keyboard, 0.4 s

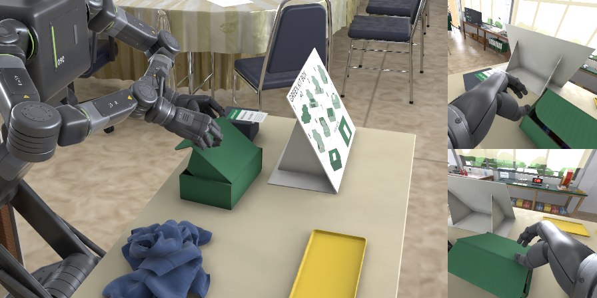R -42 703 1424, 31 83 46, 92 -14 -37, 20, tips 16 30 124, 24 65 125, 6 65 125, -10 40 66, -22 39 60. L -23 756 1632, 58 57 -58, -77 18 -61, 22, tips 15 -27 124, 24 -65 125, 6 -64 125, -10 -41 63, -21 -39 57. Base. Camera 869, 0 46 89, 100 0 0

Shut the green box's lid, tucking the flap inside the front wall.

R> z5 thumb -1 -2 0 L> d7 r48 w10 i11 e14 l3 z12 thumb 0 5 0 index 0 -5 0 middle 0 -7 0 ring 0 0 1 little 0 0 1
